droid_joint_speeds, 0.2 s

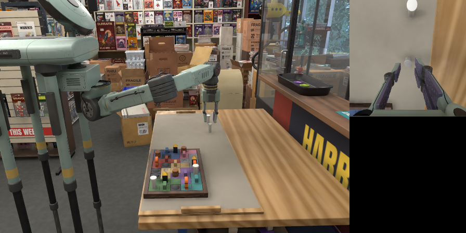R joints 36 109 -88 93 -71 91 -32, 743 117 87, 0 0 -100, 100 -1 0, 34. Torso joints 619. Base. Camera 565 -1132 550, 0 94 -34, 100 -1 -2

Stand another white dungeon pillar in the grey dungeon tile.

[-0.04, 0.00, -0.02, -0.03, 0.00, 0.01, 0.00, 0.71, 0.000, 0.000, 0.000, 0.00]
